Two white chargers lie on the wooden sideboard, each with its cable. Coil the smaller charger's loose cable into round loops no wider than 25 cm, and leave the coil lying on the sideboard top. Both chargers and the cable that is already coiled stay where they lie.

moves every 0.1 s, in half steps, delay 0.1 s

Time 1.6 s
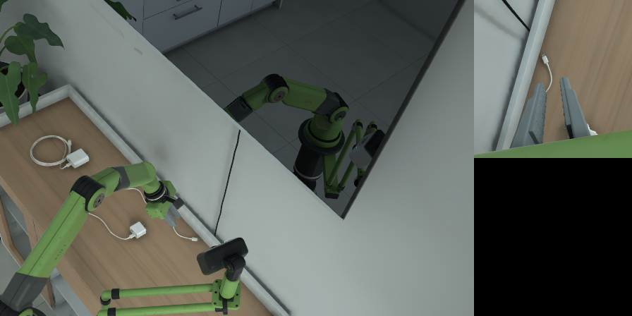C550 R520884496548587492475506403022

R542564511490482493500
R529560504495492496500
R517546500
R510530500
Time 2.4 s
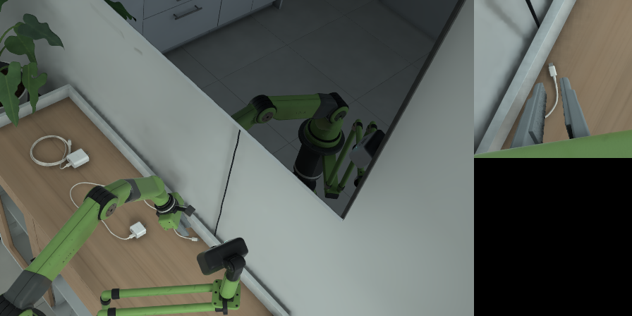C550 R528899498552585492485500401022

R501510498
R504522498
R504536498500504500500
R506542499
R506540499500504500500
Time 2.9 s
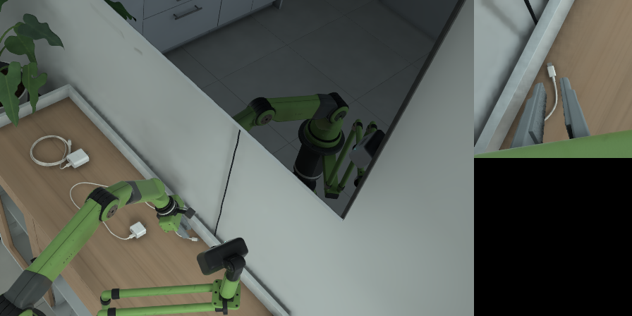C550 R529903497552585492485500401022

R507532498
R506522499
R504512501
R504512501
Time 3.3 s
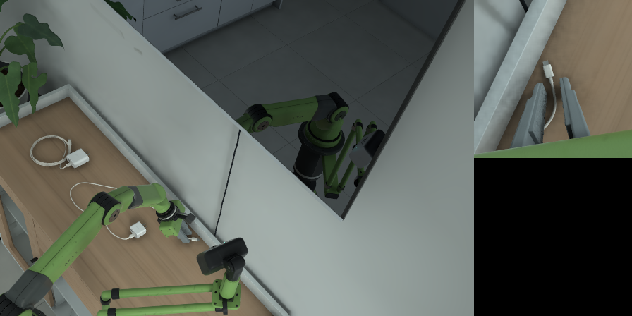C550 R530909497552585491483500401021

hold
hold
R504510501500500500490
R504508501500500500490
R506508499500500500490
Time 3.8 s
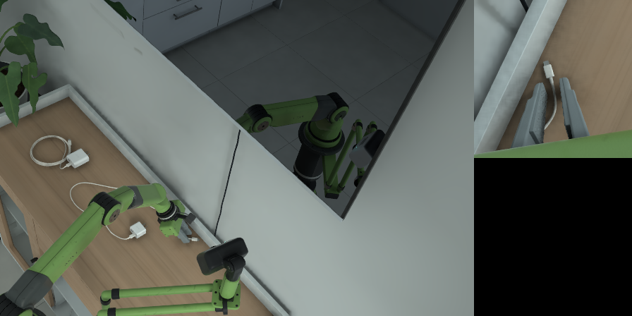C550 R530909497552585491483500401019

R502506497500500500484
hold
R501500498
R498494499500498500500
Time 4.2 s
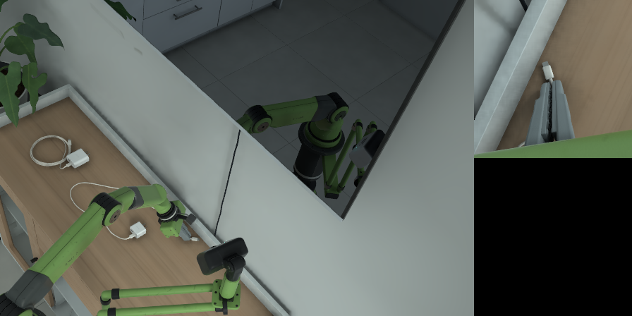C550 R530910497552585491483500401002

R495484496499494502500
R486470492494488498500
R477456488486484492500
R463438486479476487500
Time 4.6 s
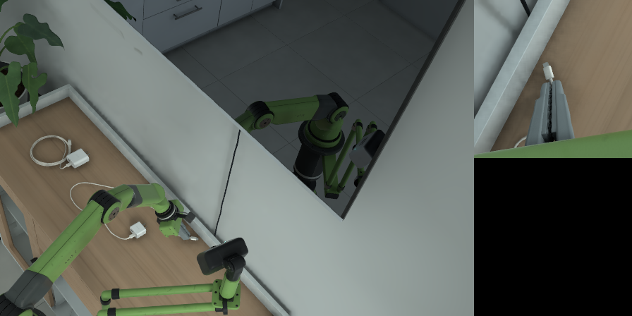C550 R529906496553584492489497401002

R457424484478470486500
R449410478477466484500
R445402470477466481500
R440390464472464477500
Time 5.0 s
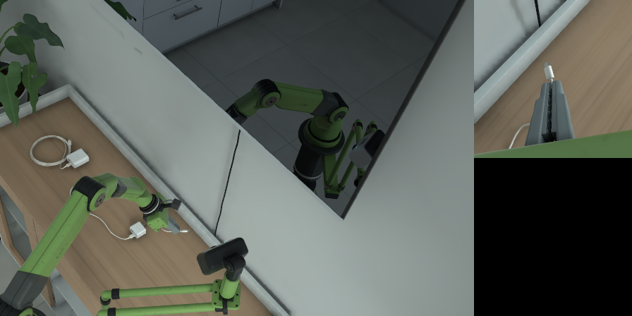C550 R519890492564577492509483402002

R441384459467466478500
R441380455465468477500
R447378451467470474500
R453378446472474474500
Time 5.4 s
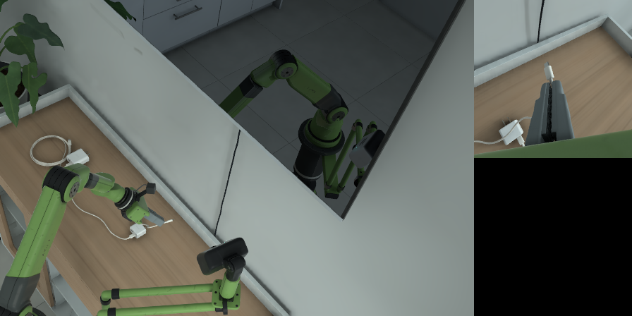C550 R507866483577564494527459413002

R460378439476478475500
R467376436477480474500
R474372437476482472500
R479370440480488470500
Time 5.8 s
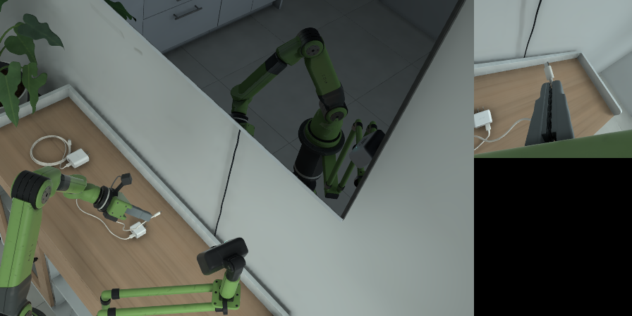C550 R499841471588548499532440426002

R480366443485494469500
R481364454491496469500
R482364467495498469500
R483362480502498470500
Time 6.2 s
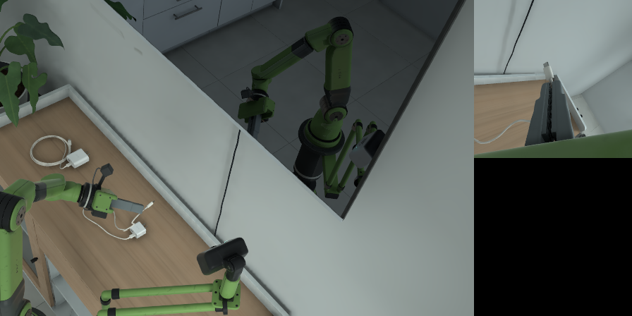C550 R495814461596529501523428434002

R479356492508496469500
R477356511512496469500
R476356527515498469500
R471360543516498472500
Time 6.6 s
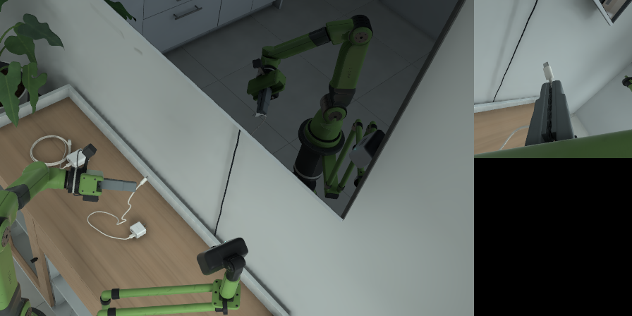C550 R491786461600508505510429430002

R467364552516498475500
R469370556518498476500
R472380559518498476500
R476392557516498477500
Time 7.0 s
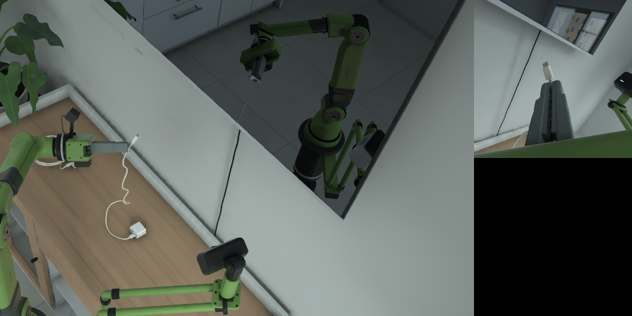C550 R485759471599491507499437422002

R478406553514498481500
R481420546512496487500
R483436540510496490500
R488456526509496491500
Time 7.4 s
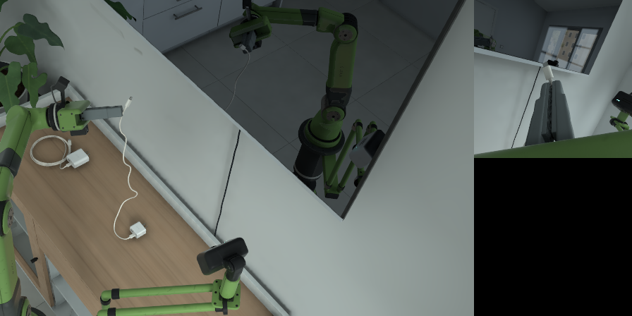C550 R480741481597479507494445417002

R494474515508496493500
R496488505
hold
hold
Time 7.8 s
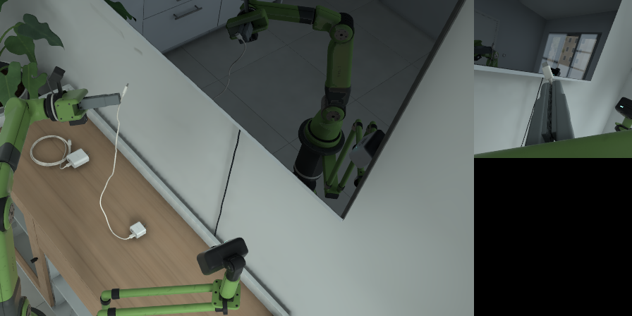C550 R479736484596475508494449414002

hold
hold
hold
hold
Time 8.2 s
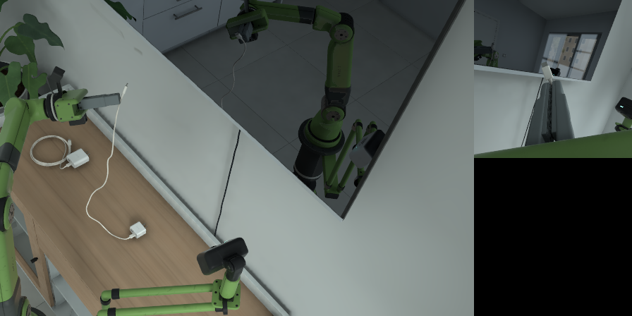C550 R479736484596475508494449414002

hold
hold
hold
hold
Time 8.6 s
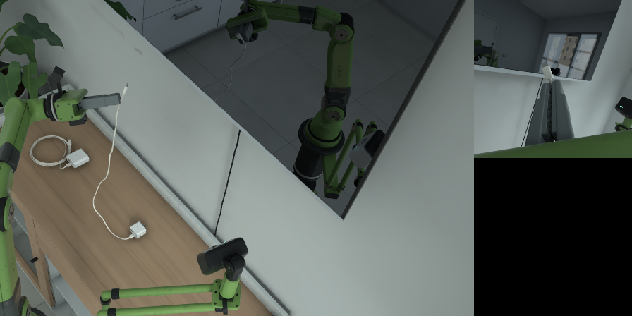C550 R479736484596475508494449414002

hold
hold
hold
hold
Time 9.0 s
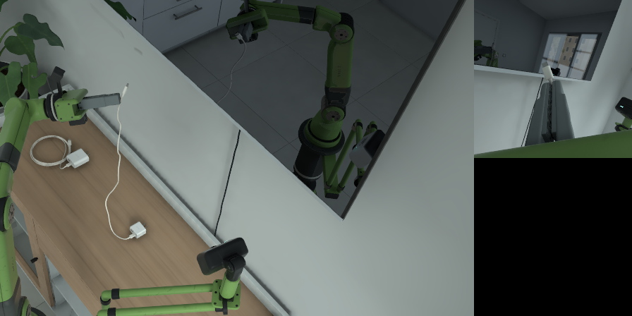C550 R479736484596475508494449414002

hold
hold
hold
hold
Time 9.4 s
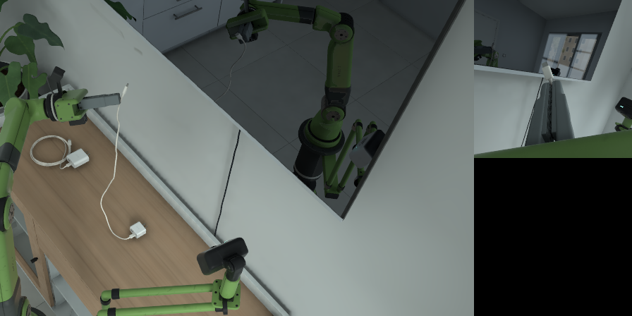C550 R479736484596475508494449414002

hold
hold
hold
hold
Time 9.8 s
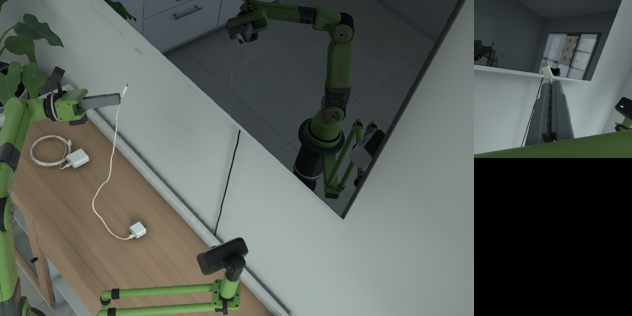C550 R479736484596475508494449414002

hold
hold
hold
hold
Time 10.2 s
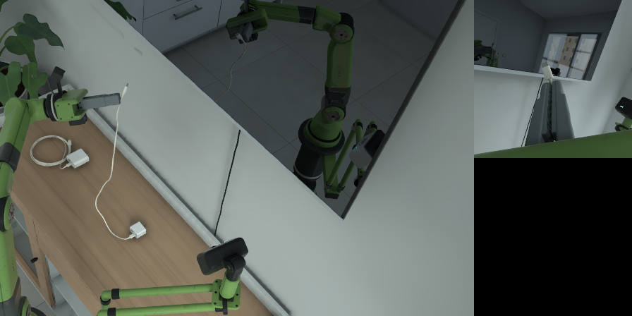C550 R479736484596475508494449414002

hold
hold
hold
hold
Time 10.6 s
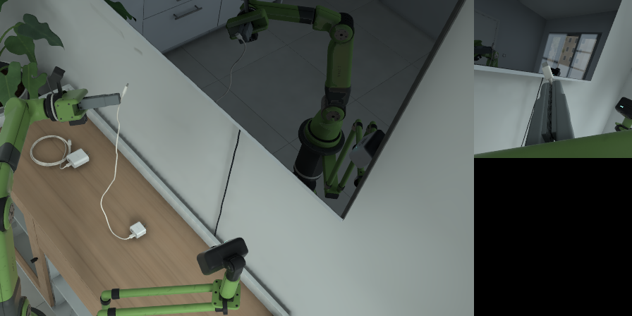C550 R479736484596475508494449414002

hold
R493504502502500501500
R483512503505498504500
R470526503512496511500
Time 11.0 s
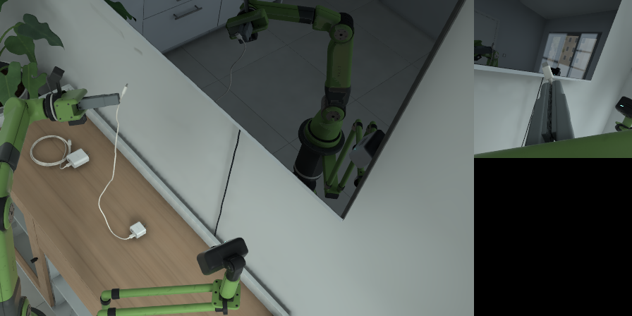C550 R478736484597475508494449414002

R463538503520492517500
R457550501525488520500
R453558500529484521500
R454564499536484526500
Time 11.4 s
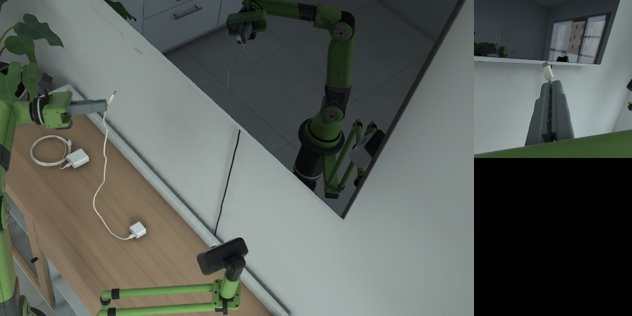C550 R470745484598485512506462408002

R461570499542484533500
R479570502544488535500
R501568506544490535500
R521568513545494537500
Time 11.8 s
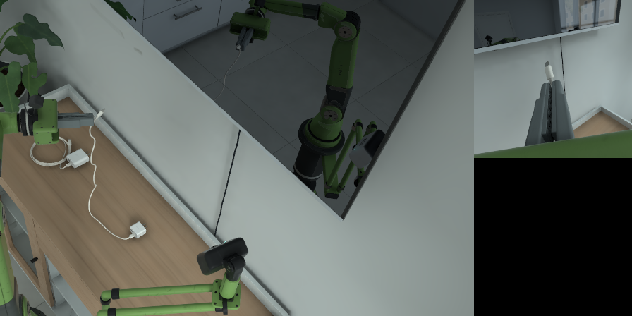C550 R464759484598502520520493402002

R534566518547496541500
R546562521549500545500
R552560521553502549500
R551558518556508548500
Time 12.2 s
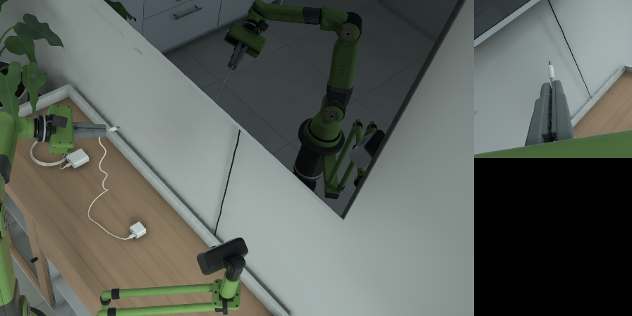C550 R471772488594523526518531407002

R545558513553512549500
R531562508546520553500
R515566503539526555500
R498572503538528557500
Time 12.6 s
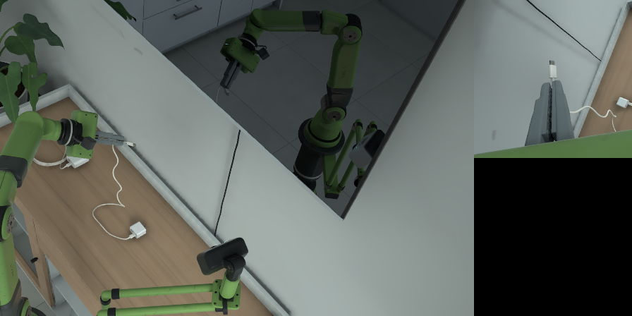C550 R479785491584546528490564424002

R487576501542532558500
R477576501544540559500
R473578500542548558500
R471578506536552553500
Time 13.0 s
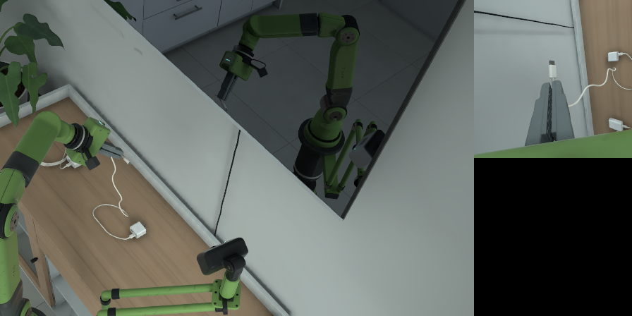C550 R476800491567570526446569452002

R473580510532552548500
R473582517525556550500
R475584521522558555500
R477580528517558552500
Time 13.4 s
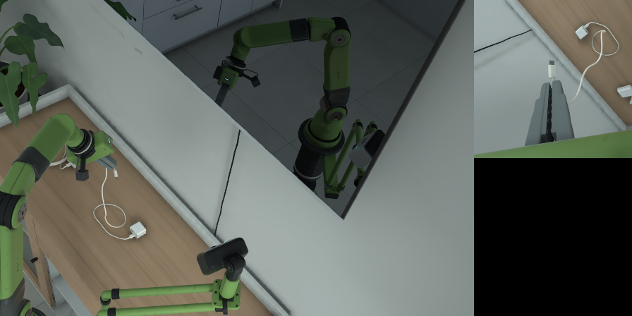C550 R471817493547586520413549494002

R480576535511556545500
R482570539508560540500
R486566539506564539500
R486564539507566538500
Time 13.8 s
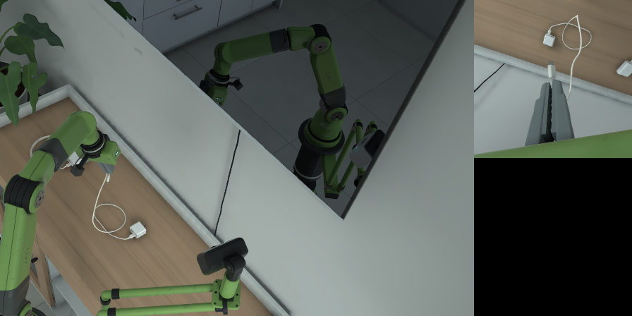C550 R466832500525596511409519535002

R489562539506566536500
R490554535502564531500
R496544529498560526500
R498538523500554527500
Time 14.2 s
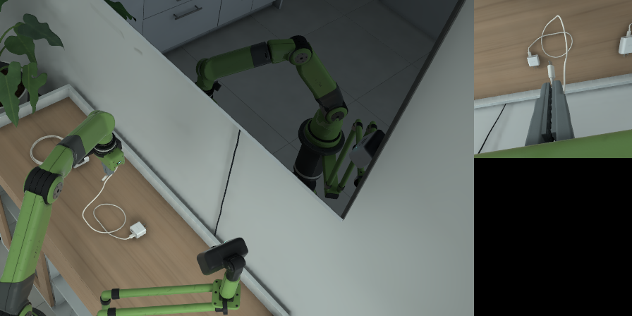C550 R464844508505600507432499574002

R501534518503544527500
R505524514504530515500
R506512509502518504500
R503504502501508498500
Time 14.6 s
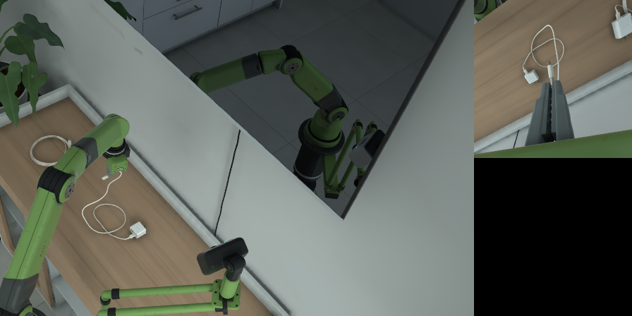C550 R465850511493599508456490589002

R502502501
R500500500
hold
hold
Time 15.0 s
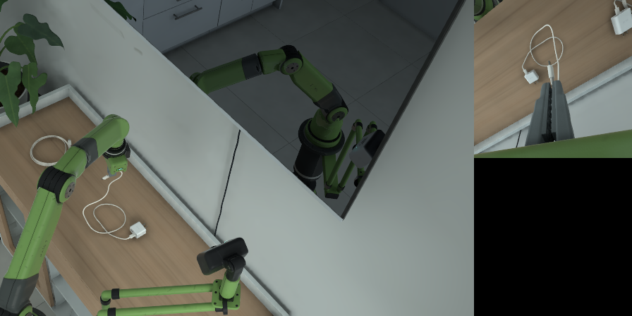C550 R465850512494599508458490590002

hold
R501502506500498497500
R505506514500496493500
R510512524500498490500
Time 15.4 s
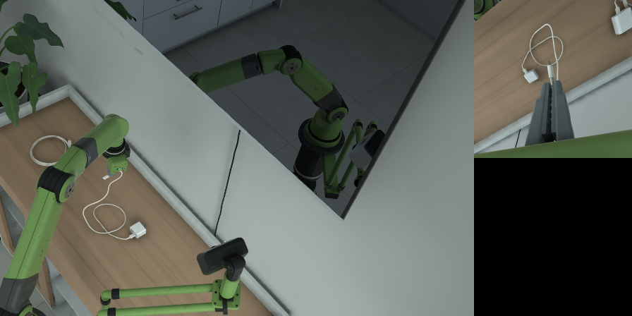C550 R465850512495600508457491590002

R518518533498500486500
R527526542498500479500
R533530546498498472500
R535534543501492468500
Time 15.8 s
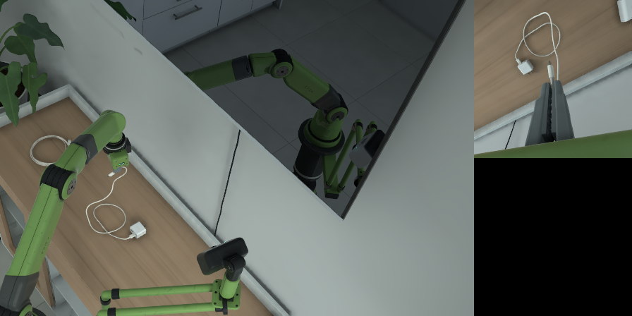C550 R469854519507600507456497590002

R537540537500488470500
R536548526500490473500
R533556516502492474500
R527562507498492479500
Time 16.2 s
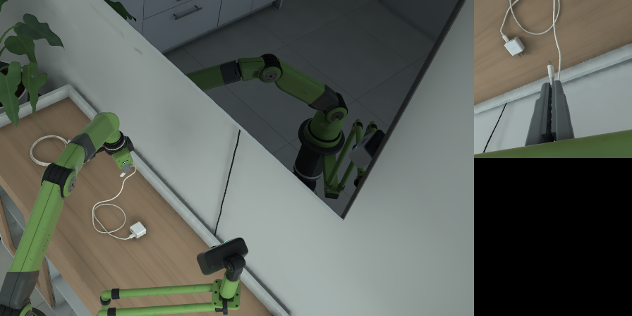C550 R477863526527596507450507587002

R518568499491490481500
R509576491487480483500
R500582490487472483500
R490582490484468488500
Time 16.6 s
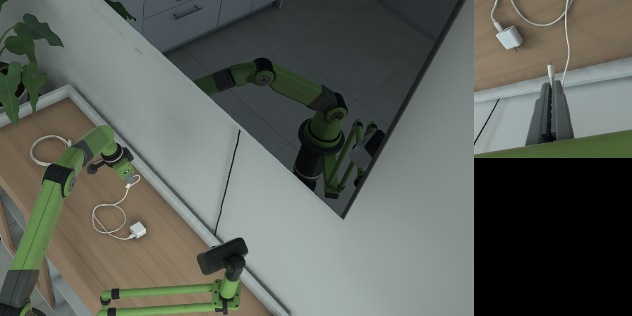C550 R480878526538592506443519580002

R479574495482470494500
R470566500488474499500
R464558506496478502500
R465546504499484504500
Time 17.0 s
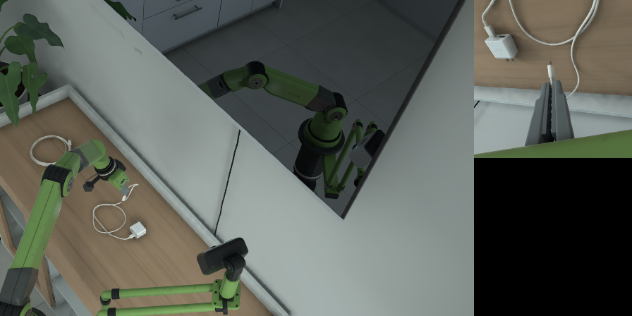C550 R475892525541591505429528565002

R470534503499492509500
R484520495503502512500
R497512488511514518500
R509508474518530526500
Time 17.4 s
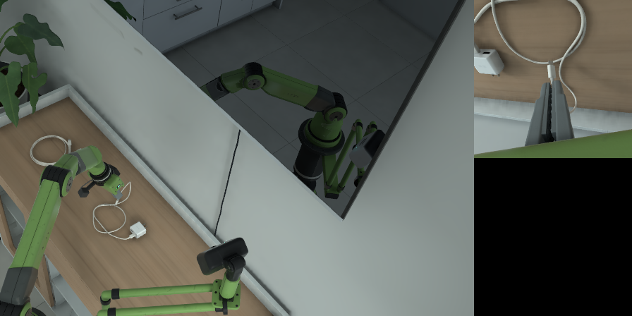C550 R471899525535593508426523563002

R514506468521546535500
R513510462521562540500
R508514461519574541500
R497518460517578542500
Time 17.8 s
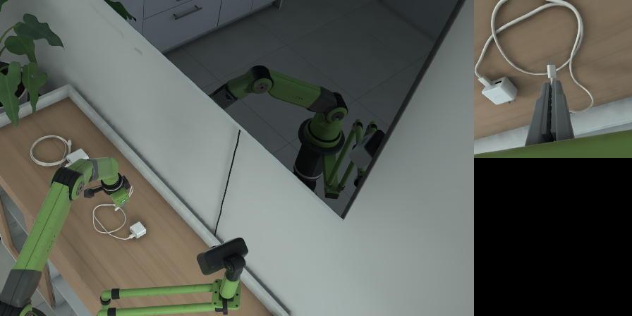C550 R473901518515598513450497587002

R485516459518580543500
R469516460516578546500
R461518462510572547500
R456518468503564547500
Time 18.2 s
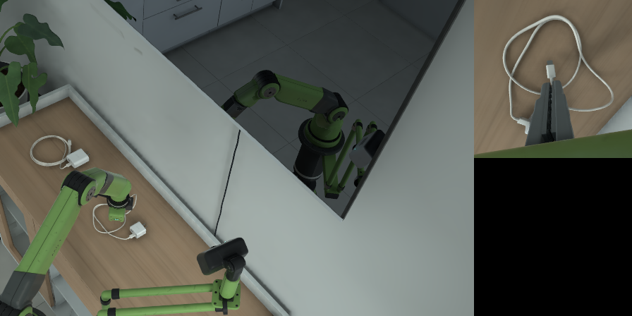C550 R469904510494598521507479598001

R454516471500558544500
R454512474499552542500
R458508477500548537500
R465506480498538530500
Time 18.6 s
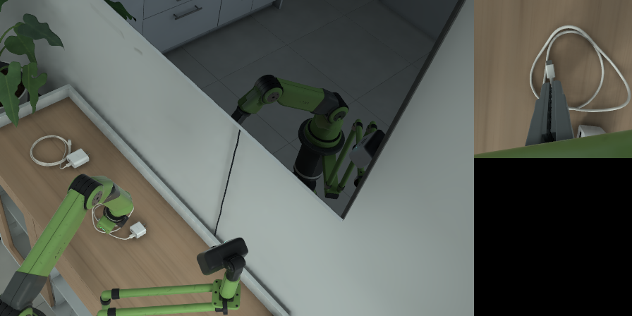C550 R460907504475593528550488586001

R473504483495528521500
R482502487495516511500
R490500490
R496500495499502502500
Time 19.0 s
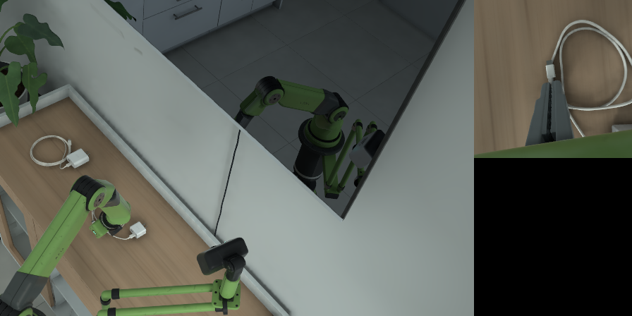C550 R455908501468590530565497576001

hold
R500500500
hold
hold
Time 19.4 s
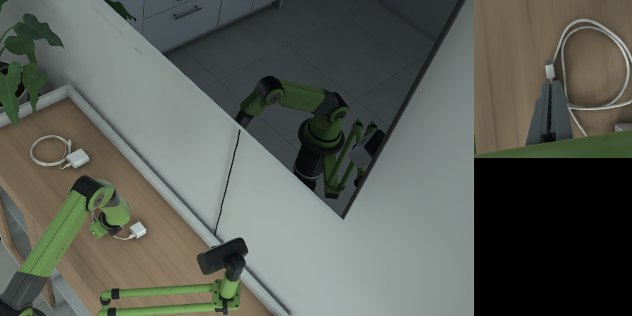C550 R455908500468590530566498575001

hold
R500500500500500500522
hold
hold
hold
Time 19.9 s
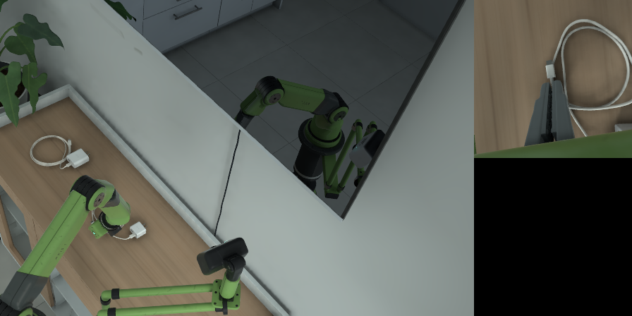C550 R455908500468590530566498575005

hold
hold
R500494500
R500486500500500497500
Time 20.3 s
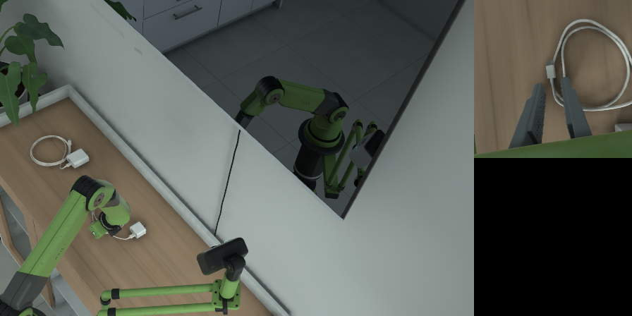C550 R455908500468590530566498575023

R500472500
R501456498497500498500
R501440496495500496500
R499426492495500494500
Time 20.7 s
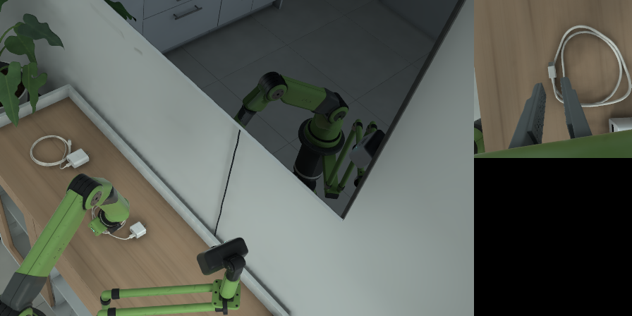C550 R455902500469590530566498575023

R495414479493500492500
R490404463491500491500
R487400451488500489500
R483398438487500488500
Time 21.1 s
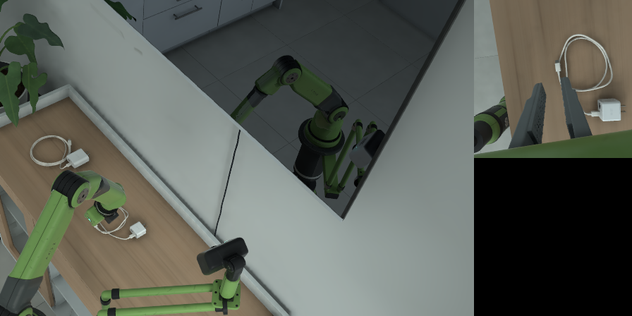C550 R454885496474593526566497575023

R481396431487498488500
R480394429485498487500
R482398433485500487500
R485408439487500488500
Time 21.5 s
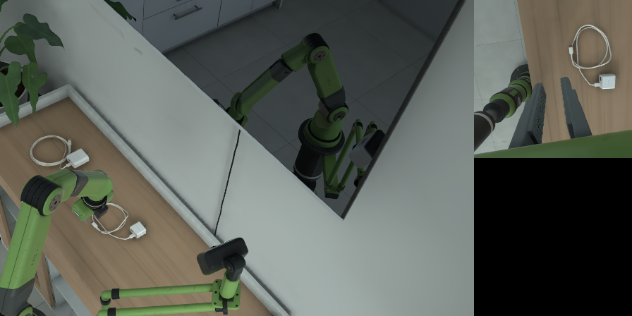C550 R451864483483597517565498576023

R487430451489500492500
R489452467491500496500
R493472482
R498488493
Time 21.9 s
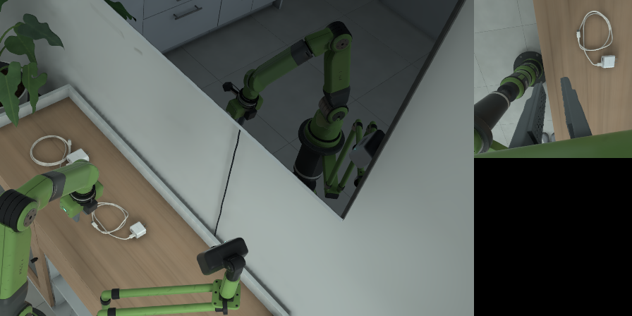C550 R448849473490599510566499576023

hold
R500502500500500500500
hold
R500500500
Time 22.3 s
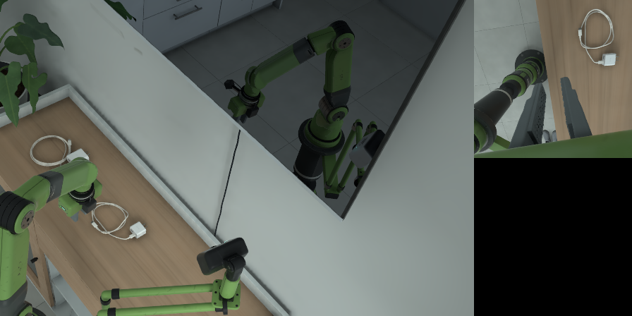C550 R448847472490599509565499576023

hold
hold
hold
hold
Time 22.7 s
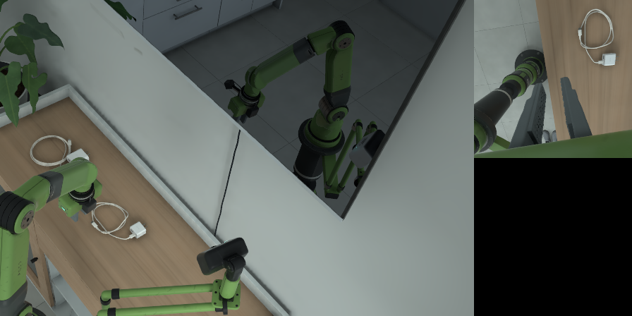C550 R448847472490599509565499576023

hold
hold
